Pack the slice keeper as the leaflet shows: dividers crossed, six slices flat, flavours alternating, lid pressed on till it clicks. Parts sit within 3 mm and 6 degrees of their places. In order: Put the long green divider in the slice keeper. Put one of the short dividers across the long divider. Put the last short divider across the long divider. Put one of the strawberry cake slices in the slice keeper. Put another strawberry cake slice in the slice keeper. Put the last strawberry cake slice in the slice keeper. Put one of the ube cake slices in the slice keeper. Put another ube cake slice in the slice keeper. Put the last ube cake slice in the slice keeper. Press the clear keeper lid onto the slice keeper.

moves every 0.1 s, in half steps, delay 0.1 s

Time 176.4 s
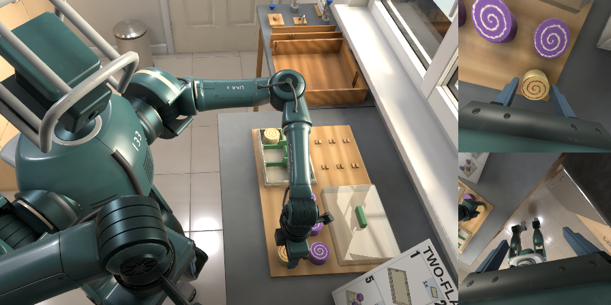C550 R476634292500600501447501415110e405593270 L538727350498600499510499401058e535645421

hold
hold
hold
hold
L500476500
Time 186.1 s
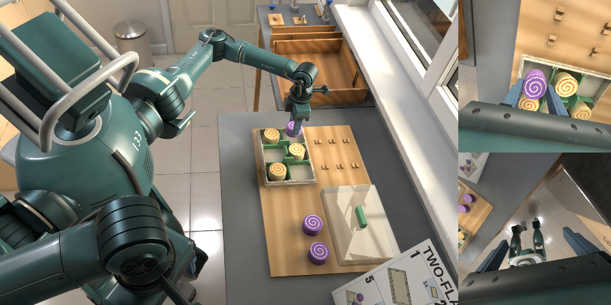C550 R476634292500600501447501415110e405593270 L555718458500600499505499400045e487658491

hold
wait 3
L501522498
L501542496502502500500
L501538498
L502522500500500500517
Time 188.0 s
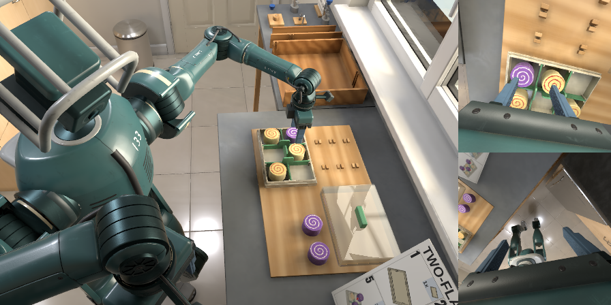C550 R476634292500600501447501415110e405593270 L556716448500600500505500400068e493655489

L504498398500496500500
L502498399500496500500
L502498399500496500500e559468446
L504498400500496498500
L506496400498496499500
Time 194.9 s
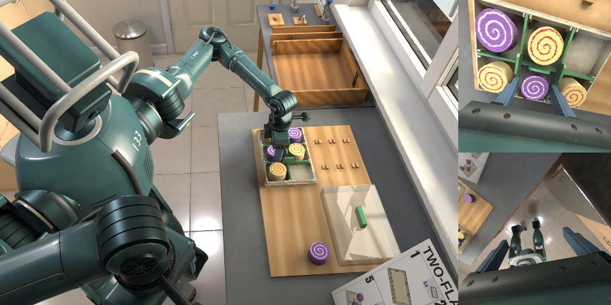C550 R476634292500600501447501415110e405593270 L538726438500600500505500400062e486658491

L504446484
L511452452500498500500
L521470419500496500510
L525484401500494500500
L526494397500494500500
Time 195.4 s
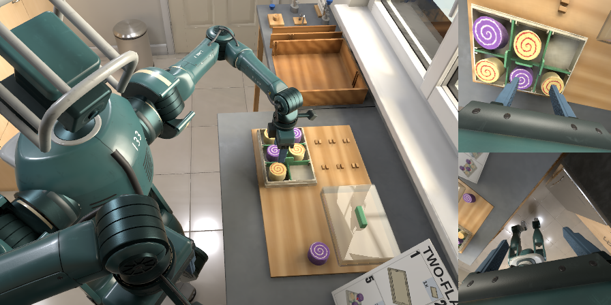C550 R476634292500600501447501415110e405593270 L540716428500600500507500400062e495654487

L526498397500494500500
L526500397500494500500
L528498396500492500500e573464412
L528498396500492498500e565466404
L528498396498494499500
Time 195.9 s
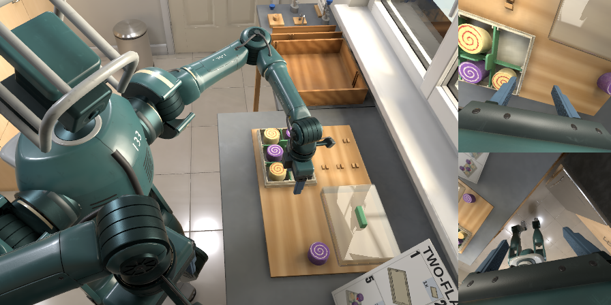C550 R476634292500600501447501415110e405593270 L548715398499600501513501401072e520643466

L526498397498494499500
L526498397500494498500
L526498395500494500500
L527498394498494500500
L527500401498494499500
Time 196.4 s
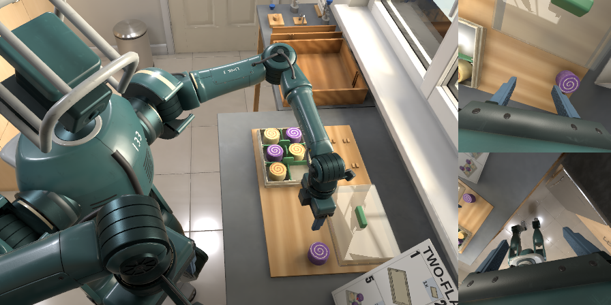C550 R476634292500600501447501415110e405594270 L555715369499600500519501402072e532640438

L520510423500496498500e507502420
L514516447500496498500
L508516475
L505512495
hold
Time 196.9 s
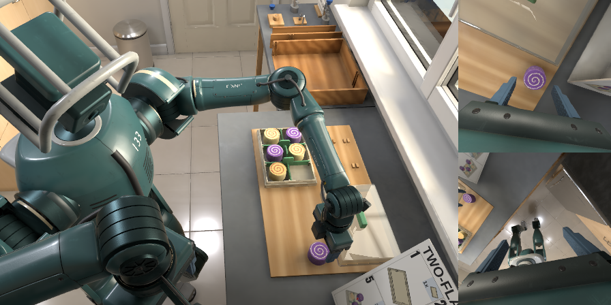C550 R476634292500600501447501415110e405593270 L559718350499600500523500403072e535641419

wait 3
L500500500
hold
hold
L498524499498508500500
L494546499498514500500
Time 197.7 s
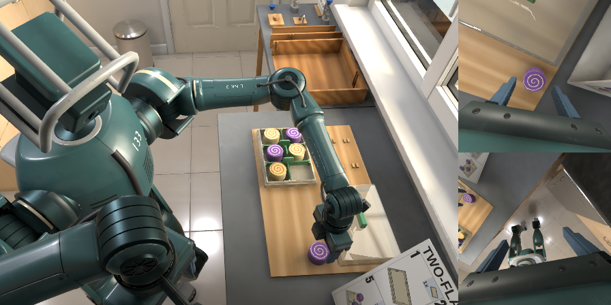C550 R476634292500600501447501415110e405593270 L560718351500600500523500403072e535642419

L496542501
L498528499
L500514500500502500500
hold
L500498500500500500500
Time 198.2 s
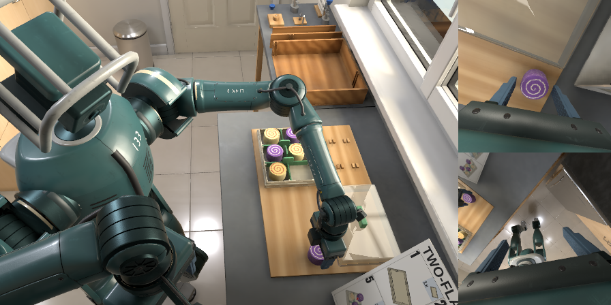C550 R476634292500600501447501415110e405593270 L559727350499600499517499401072e535646418

L500498500500500500472
hold
hold
hold
hold
hold
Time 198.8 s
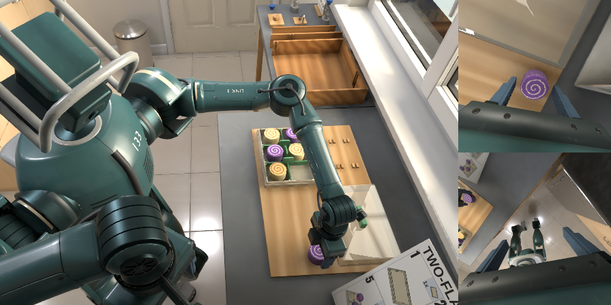C550 R476634292500600501447501415110e405593270 L559727350499600499516499401071e535646418

hold
hold
hold
hold
hold
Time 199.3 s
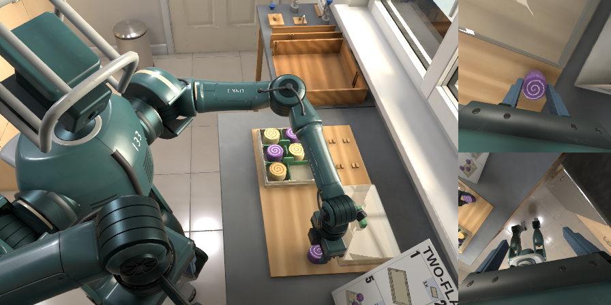C550 R476634292500600501447501415110e405593270 L559727350499600499516499401046e535646418

hold
L500478500
L500450500
L500428510
L500420525
L499444554
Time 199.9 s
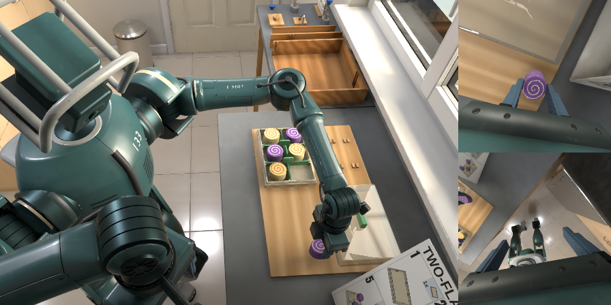C550 R476634292500600501447501415110e405593270 L559717351500600499516499401045e535642421

L498476583500502502500
L499494597500504502500e485492588
L499500597500504500500
L499500595500504500500
L499502597500506502500
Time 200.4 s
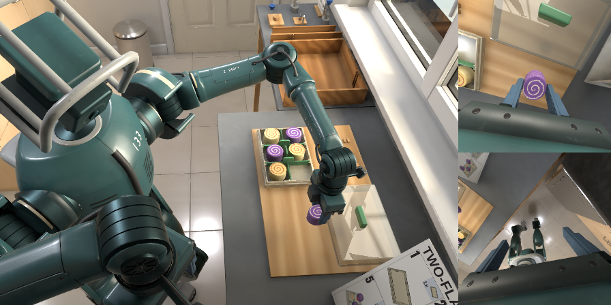C550 R476634292500600501447501415110e405594270 L559710373500600499514499401045e531638442

L497502597500506502500
L497500597502506500500
L499500597502504500500
L499502597500504502500
L499506595500506500500
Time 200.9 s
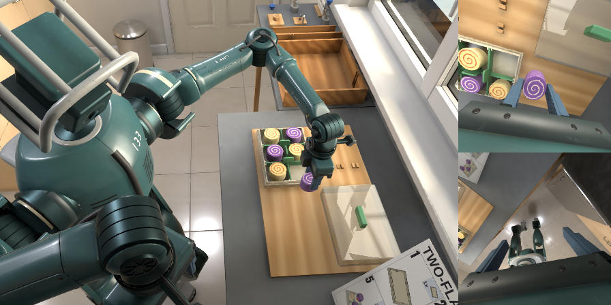C550 R476634292500600501447501415110e405594270 L558710400500600499509499400045e520642465

L499514589
L499530562502504500500
L499542531
L500532510
L500516502
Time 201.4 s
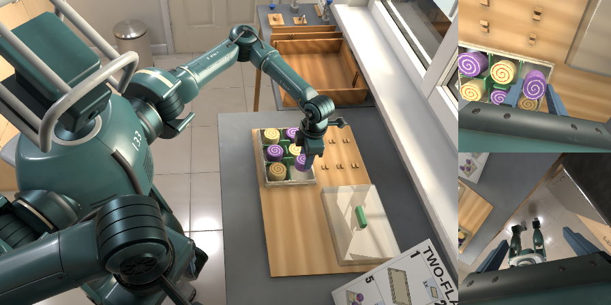C550 R476634292500600501447501415110e405594270 L558714419500600499505499400045e510648477

L500506500
hold
hold
hold
hold
L500520498
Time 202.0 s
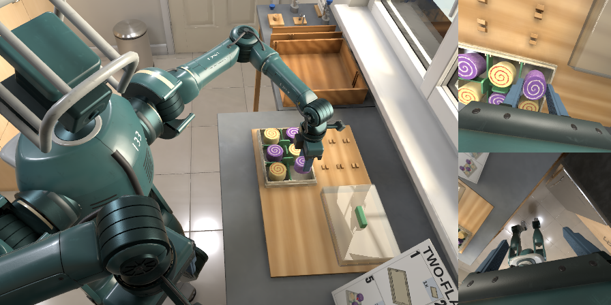C550 R476634292500600501447501415110e405593270 L558718420500600500505500400045e510648477

L497540497500500502500
L498538499
L500524500500500500517
L500510500
hold
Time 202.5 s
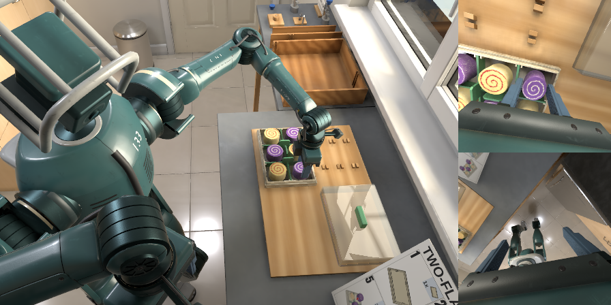C550 R476634292500600501447501415110e405593270 L558726420499600500505500400053e512649475

hold
hold
hold
L500470500
L501440498500498500500
L505428488500480500500e500484498
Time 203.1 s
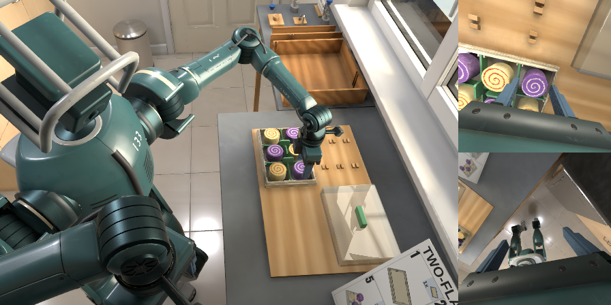C550 R476634292500600501447501415110e405593270 L558721420499600500505500400062e511649476

L515430478500462500472e513476485
L533450457500448500500
L547478439500438500500
L555492429500434500500
L555498429500434500500
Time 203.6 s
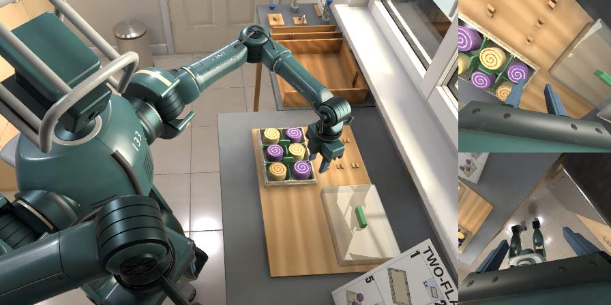C550 R476634292500600501447501415110e405594270 L565708411500600499542499409041e517643469

L553498429500436500500
L553496429500436498500
L552496427501434498500e534486413
L552498427500434498500e531488408
L555498429500436498500
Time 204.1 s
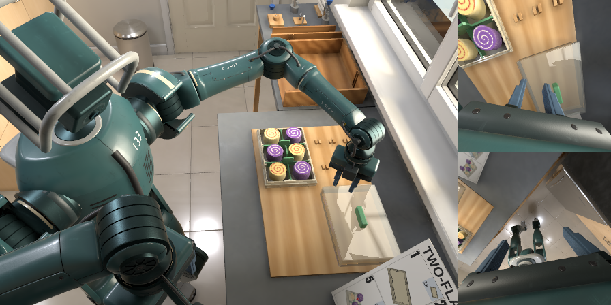C550 R476634292500600501447501415110e405593270 L581707388499600499591500458034e530639446

L553500431500438498500
L542508444500448498500
L531516459500464498500
L518516479500482498500
L507512494
